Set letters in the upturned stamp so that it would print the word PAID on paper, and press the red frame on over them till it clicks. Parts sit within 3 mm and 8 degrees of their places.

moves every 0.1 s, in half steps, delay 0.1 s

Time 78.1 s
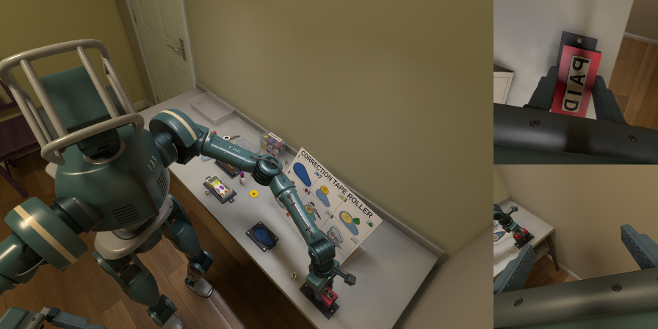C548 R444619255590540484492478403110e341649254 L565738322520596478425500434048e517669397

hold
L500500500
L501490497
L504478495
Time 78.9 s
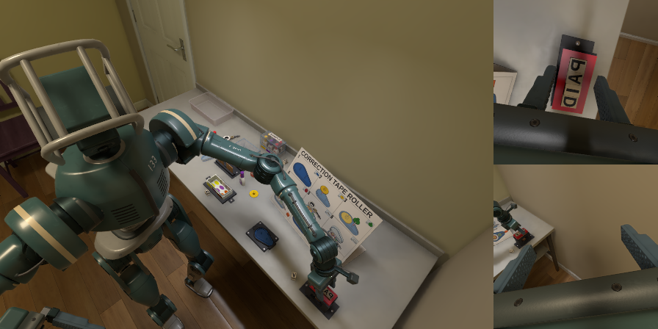C548 R444619255590540484492478403110e341649254 L566733321520596478425500434050e518667397

hold
L500500500500500500477
hold
hold
hold
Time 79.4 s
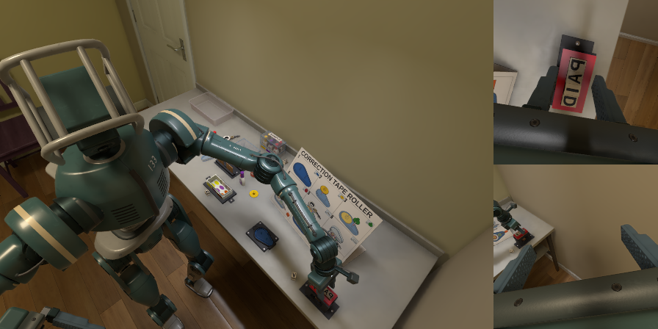C548 R444619255590540484492478403110e341649254 L566733321519596478425500434040e518666397

hold
hold
L500502500
L500504500
L500508500
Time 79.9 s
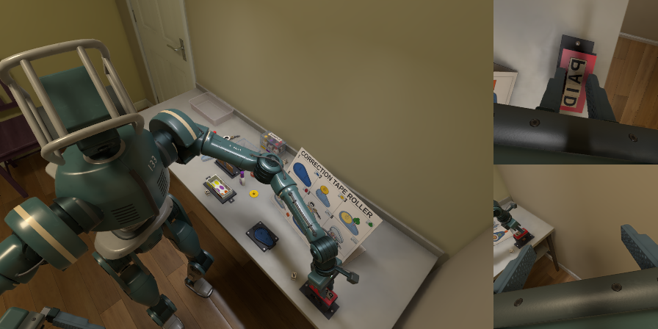C548 R444619255590540484492478403110e341649254 L566733321520596478425500434027e518666397

L500512500
L500514500
L500514500
L500520500
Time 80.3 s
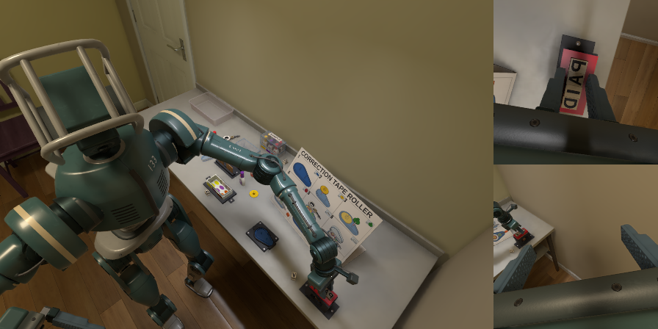C548 R444619255590540484492478403110e341649254 L566734321520595478425500434027e518667396

L498526501
L498530501
L498534501
L498538501
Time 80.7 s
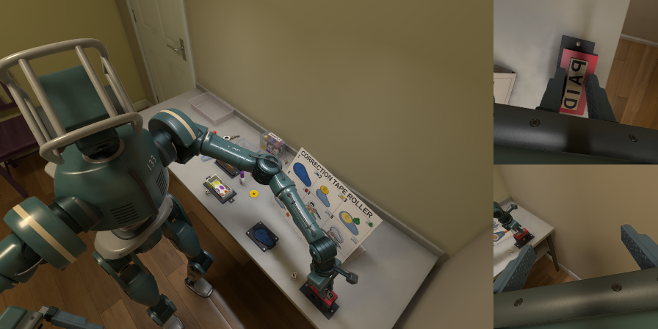C548 R444619255590539484492478403110e341649254 L566735321520595477425500434027e517667396

hold
hold
L498542501
L498544501
L498546501
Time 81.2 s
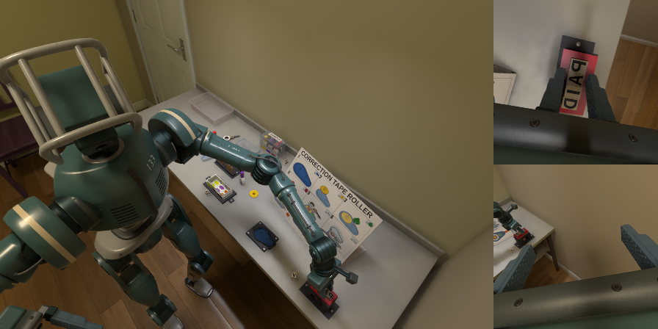C548 R443619255590539484492478403110e341650254 L566735321520595477425500434027e517668396

L500546500
hold
hold
L500532500
